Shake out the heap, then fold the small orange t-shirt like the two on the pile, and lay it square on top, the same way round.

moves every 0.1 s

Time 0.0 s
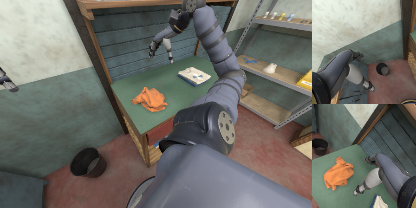C547 R508560377500600500416500554096t515488623i521606624m504606625r487607622l472604602e581568345 L409541305500600500584500446096t515512623i521394624m504394625r487393622l472396602e404516219 E443547

hold
R496500497 L498501495
R489500493 L496503488
R483499489 L493505481
R479499485 L491507476
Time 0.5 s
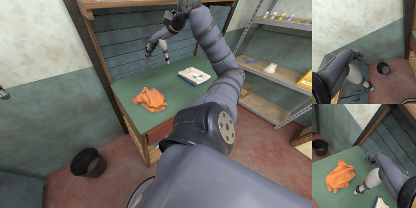C547 R502560374500600500416500554096t515488623i521606624m504606625r487607622l472604602e579566346 L407543299500600500584500446096t515512623i521394624m504394625r487393622l472396602e401517214 E443547

R475500483 L490508472
R472500482 L489509469
R470500481 L488510467
R469500479 L487510464e489508464
R467500478 L486510462e491508461
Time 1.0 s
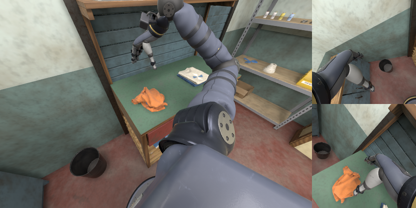C547 R486560363500600500416500554096t515488623i521606624m504606625r487607622l472604602e573559351 L401548281500600500584500446096t515512623i521394624m504394625r487393622l472396602e394522197 E443547

R466500477 L486511462
R465500477 L486512462
R465500477 L486511462
R466500478 L486510462
R468500479e476474506 L487511463
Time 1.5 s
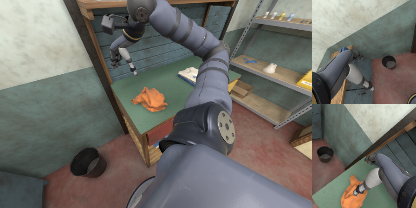C547 R467560351500600500416500554096t515488623i521606624m504606625r487607622l472604602e560547357 L393555260500600500584500446096t515512623i521394624m504394625r487393622l472396602e391530175 E443547

R469500480e476475505 L488510465
R471500481 L489509468
R474501483 L490508471
R477500485 L491508474
R481500488 L492506479
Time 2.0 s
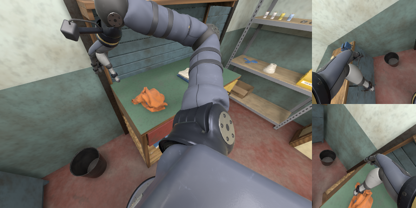C547 R452561341500600500416500554096t515488623i521606624m504606625r487607622l472604602e546535359 L388560244500600500584500446096t515512623i521394624m504394625r487393622l472396602e394538157 E443547

R485500490 L494504483
R491500494 L496503489
hold
hold
hold
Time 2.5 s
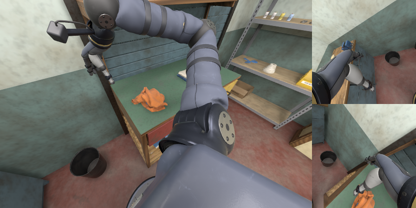C547 R449561339500600500416500554096t515488623i521606624m504606625r487607622l472604602e542532359 L386561240500600500584500446096t515512623i521394624m504394625r487393622l472396602e395541151 E443547

hold
B500500499
B500500494
R500500500 B500500485
B500500474
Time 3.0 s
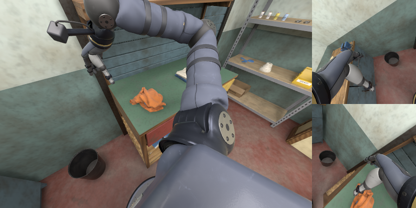C547 R449561339500600500416500554096t515488623i521606624m504606625r487607622l472604602e541532359 L386561240500600500584500446096t515512623i521394624m504394625r487393622l472396602e396541150 E443547

R501500501 B500500465
B500500456
L501500501 B500500448
R501500500 B500500441
Le501498498 B500500435
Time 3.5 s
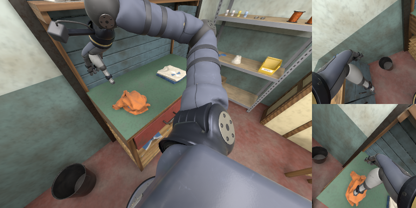C547 R449561339500600500416500554096t515488623i521606624m504606625r487607622l472604602e539532360 L386561240500600500584500446096t515512623i521394624m504394625r487393622l472396602e397541149 E443547

R501500501 L500499501 B500500429
B500500425
B500500423
R501500500 B500500422
L501500500 B500500421
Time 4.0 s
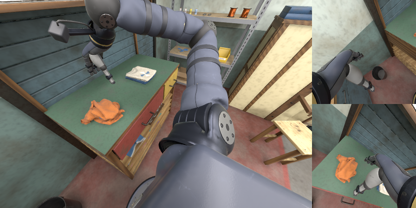C547 R450561339500600500416500554096t515488623i521606624m504606625r487607622l472604602e538532360 L386561240500600500584500446096t515512623i521394624m504394625r487393622l472396602e398540148 E443547

L501500500 B500500422
B500500425
B500500429
B500500434
L500500499 B500500440
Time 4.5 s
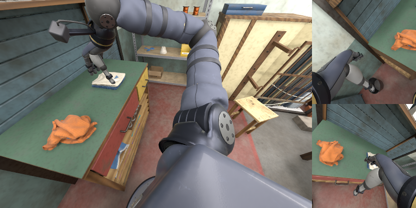C547 R450561339500600500416500554096t515488623i521606624m504606625r487607622l472604602e539532359 L386561241500600500584500446096t515512623i521394624m504394625r487393622l472396602e397540149 E443547

B500500447
R499500499 B500500455
L500500499 B500500464
B500500474
R499499499 B500500483
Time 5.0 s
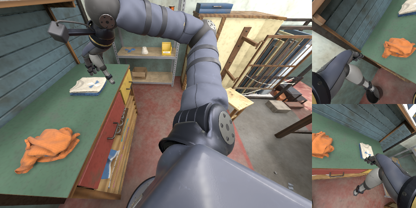C547 R449561339500600500416500554096t515488623i521606624m504606625r487607622l472604602e541532359 L386561240500600500584500446096t515512623i521394624m504394625r487393622l472396602e396540151 E443547

L499500498
hold
L500500499
hold
R500500500
hold
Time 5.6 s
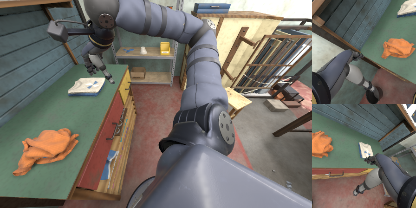C547 R449561339500600500416500554096t515488623i521606624m504606625r487607622l472604602e542532359 L386561240500600500584500446096t515512623i521394624m504394625r487393622l472396602e395540151 E443547

hold
B500500498
B500500492
B500500483
B500500473
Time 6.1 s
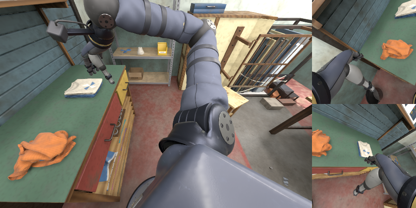C547 R449561339500600500416500554096t515488623i521606624m504606625r487607622l472604602e540532359 L386561240500600500584500446096t515512623i521394624m504394625r487393622l472396602e396540150 E443547

R501500501 B500500464
L501500501 B500500456
R501500501 B500500449
L500500501 B500500442
R501500500 B500500436
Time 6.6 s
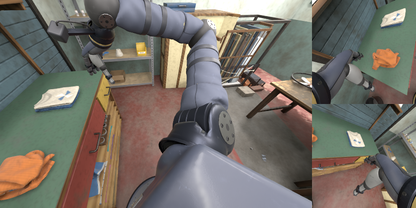C547 R449561339500600500416500554096t515488623i521606624m504606625r487607622l472604602e539532360 L386561240500600500584500446096t515512623i521394624m504394625r487393622l472396602e397540149 E443547

B500500431
R501500500 B500500427
B500500423
L501499501 B500500421
R501499500 B500500420
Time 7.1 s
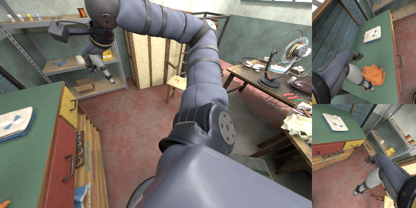C547 R449561339500600500416500554096t515488623i521606624m504606625r487607622l472604602e538532360 L386561241500600500584500446096t515512623i521394624m504394625r487393622l472396602e398540148 E443547

B500500420
L500500499 B500500421
R500500500 B500500424
B500500428
B500500432
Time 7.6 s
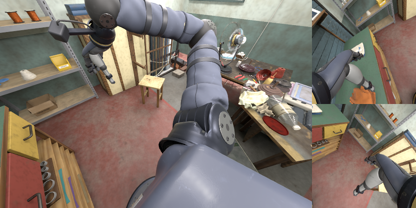C547 R449561339500600500416500554096t515488623i521606624m504606625r487607622l472604602e539532359 L386561240500600500584500446096t515512623i521394624m504394625r487393622l472396602e397540149 E443547

B500500437
B500500444
R500500499 B500500451
L500500499 B500500459
R499500499 B500500467
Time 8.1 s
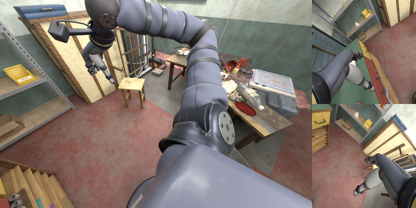C547 R449561339500600500416500554096t515488623i521606624m504606625r487607622l472604602e540532359 L386561240500600500584500446096t515512623i521394624m504394625r487393622l472396602e396540150 E443547

L500500499 B500500476
B500500485
R499499499 L500500498
B505500499
B515500500
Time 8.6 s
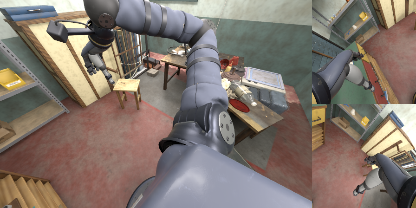C547 R449560339500600500416500554096t515488623i521606624m504606625r487607622l472604602e542532359 L386560240500600500584500446096t515512623i521394624m504394625r487393622l472396602e395540151 E443547

R498501501 B525500500
L496502503 B535500500
B544500500
B551500500
B557500500
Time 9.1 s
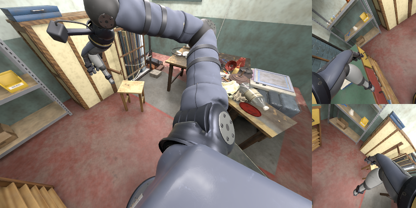C547 R449561339500600500416500554096t515488623i521606624m504606625r487607622l472604602e544532357 L386561240500600500584500446096t515512623i521394624m504394625r487393622l472396602e398540150 E443547

B562500499
B565500499
B566500499
B565500499
B563500499
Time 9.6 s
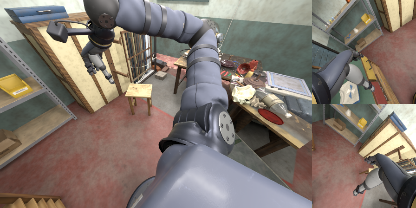C547 R449561339500600500416500554096t515488623i521606624m504606625r487607622l472604602e545532357 L386561240500600500584500446096t515512623i521394624m504394625r487393622l472396602e399540149 E443547

B560500500
B555500500
B548500499
B540500499
B531500500
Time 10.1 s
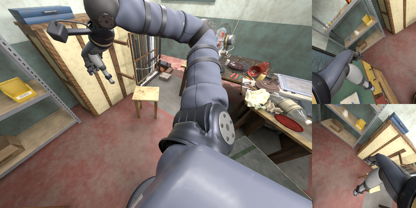C547 R449561339500600500416500554096t515488623i521606624m504606625r487607622l472604602e544532357 L386561240500600500584500446096t515512623i521394624m504394625r487393622l472396602e397540150 E443547

B521500500
B510500500
B502500502
B499500507
B499500513
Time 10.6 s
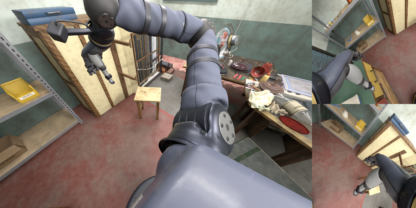C547 R449561339500600500416500554096t515488623i521606624m504606625r487607622l472604602e542532359 L386561240500600500584500446096t515512623i521394624m504394625r487393622l472396602e394540152 E443547

B500500520
B500500527
R499500499 L499500499 B500500534
B500500539
B500500544
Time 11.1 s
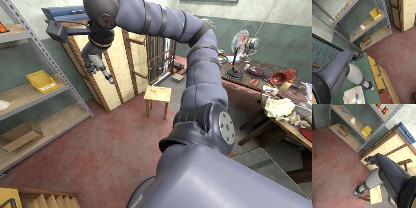C547 R449561339500600500416500554096t515488623i521606624m504606625r487607622l472604602e544532358 L386561240500600500584500446096t515512623i521394624m504394625r487393622l472396602e394540153 E443547

R499500500 B500500550
B500500556
L500500499 B500500560
B500500564
B500500568
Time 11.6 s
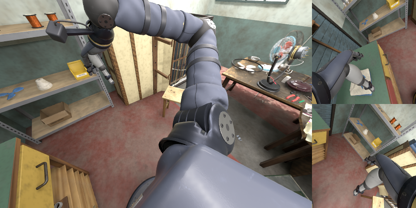C547 R449561339500600500416500554096t515488623i521606624m504606625r487607622l472604602e545532358 L386561240500600500584500446096t515512623i521394624m504394625r487393622l472396602e394540154 E443547

B500500572
R500500499 L500500499 B500500575
B500500578
B500500580
B500500581
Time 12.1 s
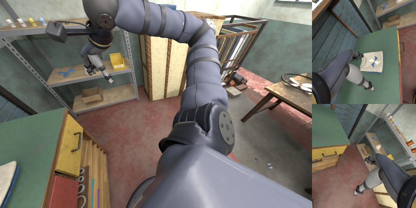C547 R449561339500600500416500554096t515488623i521606624m504606625r487607622l472604602e546532358 L386561239500600500584500446096t515512623i521394624m504394625r487393622l472396602e393540154 E443547

B500500582
B500500583
B500500584
B500500583
B500500582
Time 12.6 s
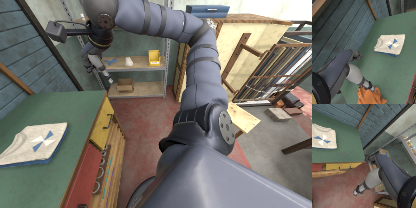C547 R449561339500600500416500554096t515488623i521606624m504606625r487607622l472604602e546532358 L386561239500600500584500446096t515512623i521394624m504394625r487393622l472396602e393540154 E443547

B500500580
B500500578
B500500576
B500500573
B500500568
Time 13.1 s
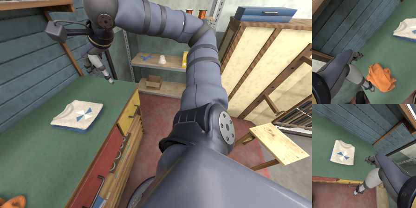C547 R449561339500600500416500554096t515488623i521606624m504606625r487607622l472604602e545532358 L386561239500600500584500446096t515512623i521394624m504394625r487393622l472396602e394540154 E443547

B500500564
B500500560
B500500556
L500500501 B500500550
B500500545
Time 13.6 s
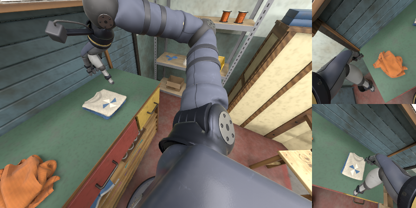C547 R449561339500600500416500554096t515488623i521606624m504606625r487607622l472604602e544532358 L386561240500600500584500446096t515512623i521394624m504394625r487393622l472396602e394540153 E443547

R501500501 B500500539
B500500533
B500500526
L501500501 B500500520
B500500514
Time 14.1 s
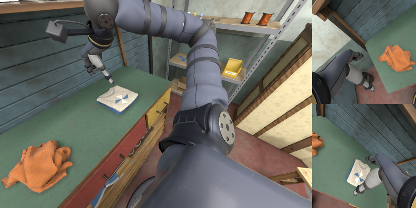C547 R449561339500600500416500554096t515488623i521606624m504606625r487607622l472604602e542532359 L386561240500600500584500446096t515512623i521394624m504394625r487393622l472396602e395540152 E443547

R501500501 B500500507
hold
hold
hold
hold
E502500
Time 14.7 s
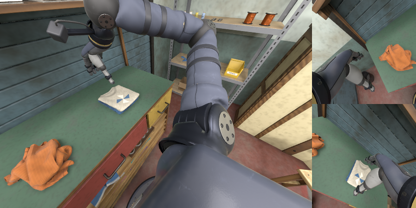C547 R449561339500600500416500554096t515488623i521606624m504606625r487607622l472604602e542532359 L386561240500600500584500446096t515512623i521394624m504394625r487393622l472396602e395540151 E443547

E517500
E544500
E578500
E608500
E629500
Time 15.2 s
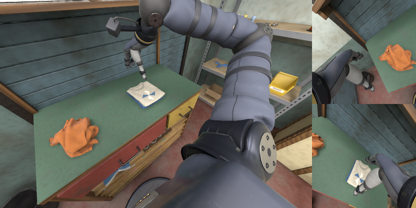C547 R490561351500600500439500580096t515488623i521606624m504606625r487607622l472604602e583532337 L396561280500600500561500420096t515512623i521394624m504394625r487393622l472396602e374540193 E463547

E636500
E630500
E610500
E578500
hold
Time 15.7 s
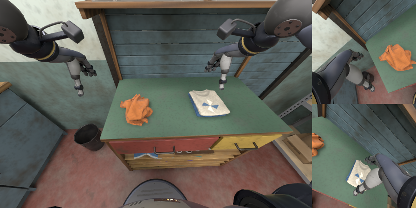C547 R560561337500600500496500600096t515488623i521606624m504606625r487607622l472604602e629532272 L443561332500600500504500400096t515512623i521394624m504394625r487393622l472396602e375540273 E498547

hold
hold
hold
hold
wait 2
L500505503500503500500t500498500i500501500m500501500r500502500l500501501
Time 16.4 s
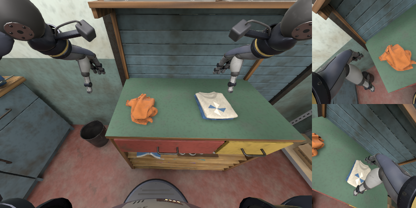C547 R564561334500600500500500600096t515488623i521606624m504606625r487607622l472604602e631532267 L447561334500600500500500400096t515512623i521394624m504394625r487393622l472396602e377540278 E500547

L501510506500506500500t500491502i500505501m500503500r500504500l500502501
L501515508500508500500t500492502i500505502m500505500r500503500l500502501
L501517510500510500500t500499501i500502501r500503500
L501520512500511500500i500501500l500502501
L502522513500512500500t500500499i500502500m500503500r500503500l500501500
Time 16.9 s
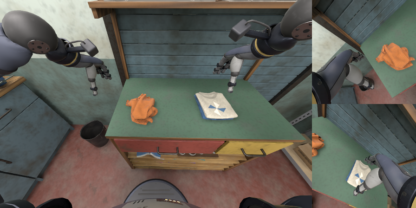C547 R564561334500600500500500600096t515488623i521606624m504606625r487607622l472604602e631532267 L447570339499600499482499402093t515507624i521400626m504399625r488398622l472399604e375545278 E500547

L502523514500513500500t500493501i500502500m500502500l500502501
L502524515501514499500t500498500i500502500m500503500r500503500l500498499
L502526515501515499500t500494501i500504500l500502502
L502526515500515500500t500485501i500508501m500505500r500504500l500504502
L502526516500515500500t500499500i500501500m500501500l500502501
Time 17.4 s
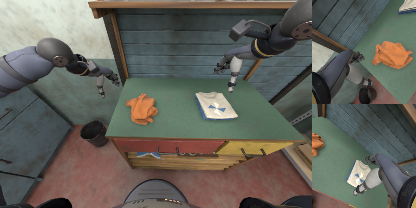C547 R564561334500600500500500600096t515488623i521606624m504606625r487607622l472604602e631532267 L449584348500600499455499411074t515494626i521407626m504404625r488403622l472402605e375552278 E500547

L502526516500515500500t500490500i500505500m500504500r500504500l500504502e502507504
L502526515500514500500t500506498i500499499m500502500r500502500
L502524514501514499500t500498500i500501500m500503500r500503500l501504502
L502523513501513499500t500485499i500508500m500507500
L501521513501512500500t500498500i500501500m500501500r500503500l500503501
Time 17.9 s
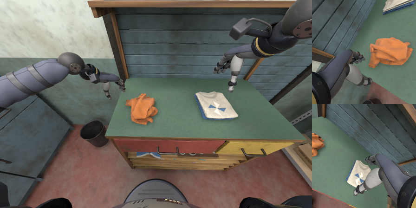C547 R564560334500600500500500600096t515488623i521606624m504606625r487607622l472604602e631532267 L450597356500600500433500426061t515487625i521412626m504410625r488407622l473406607e377557282 E500547

L501519512500511500500t500491499i500505500m500503500l500502501
L502516510500509500500t500509499i500499499m500502500r500504500l500503501
L501513508500507500500r500503500
L501510505500506500500
L500505503
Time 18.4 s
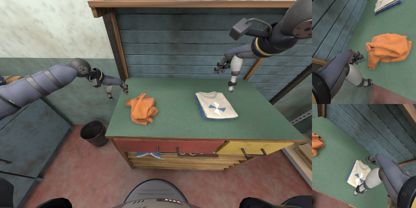C547 R564560334500600500500500600096t515488623i521606624m504606625r487607622l472604602e630532267 L450605360500600499423500437068t515494624i521412625m504412625r488411621l473410609e380561286 E500547

L500502501
hold
hold
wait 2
L499499500
hold
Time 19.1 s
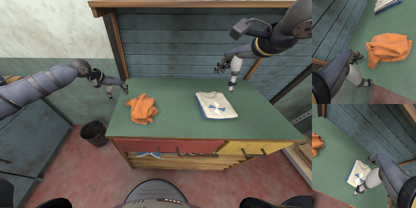C547 R564560334500600500500500600096t515488623i521606624m504606625r487607622l472604602e630532267 L450605361500600500423500437068t515494624i521412625m504412625r488411621l473410609e380561286 E500547

hold
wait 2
R502500500
R504499500500501500500
R507498500501503500500
R510498499501504500500e503497492
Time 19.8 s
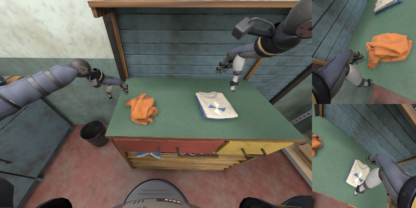C547 R566560334500600501502499600096t515488623i521606624m504606625r487607622l472604602e631532266 L450605361500600500423500437068t515494624i521412625m504412625r488411621l473410609e380561286 E500547

R513498499501504499500e504497490
R516497498501504499500e504500489
R518497498501505500500e504501487
R520497498501507500500e505501486
R522497497501507500500e505502485
